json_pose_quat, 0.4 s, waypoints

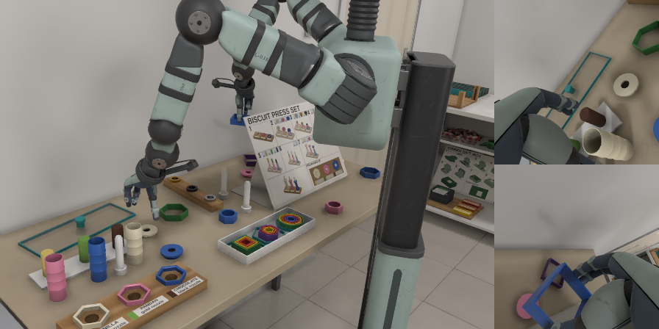R 397 -360 234, 1 1 -100, 6 -100 -1, 60, tips 13 3 104, 20 75 105, 6 75 105, -9 36 47. L 500 195 147, -1 -1 -100, -86 51 0, 81, tips 12 9 104, 20 -87 105, 5 -88 105, -8 -34 55. Base. Camera 65 1129 681, 18 -91 -38, -97 -22 5
{"right": {"position": [0.397, -0.360, 0.234], "rotation": [0.005, -1.000, -0.028, -0.004], "gripper": 0.060, "thumb": [0.013, 0.003, 0.104], "index": [0.020, 0.075, 0.105], "middle": [0.006, 0.075, 0.105], "ring": [-0.009, 0.036, 0.047]}, "left": {"position": [0.500, 0.195, 0.147], "rotation": [0.006, 0.496, -0.868, 0.001], "gripper": 0.081, "thumb": [0.012, 0.009, 0.104], "index": [0.020, -0.087, 0.105], "middle": [0.005, -0.088, 0.105], "ring": [-0.008, -0.034, 0.055]}, "base": [0.000, 0.000, 0.000]}

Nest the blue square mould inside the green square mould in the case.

{"right": {"position": [0.439, -0.270, 0.278], "rotation": [0.009, -0.966, -0.260, -0.002], "gripper": 0.045, "thumb": [0.013, 0.016, 0.104], "index": [0.020, 0.069, 0.105], "middle": [0.005, 0.068, 0.105]}, "left": {"position": [0.500, 0.195, 0.146], "thumb": [0.013, 0.010, 0.104], "index": [0.020, -0.088, 0.105]}}
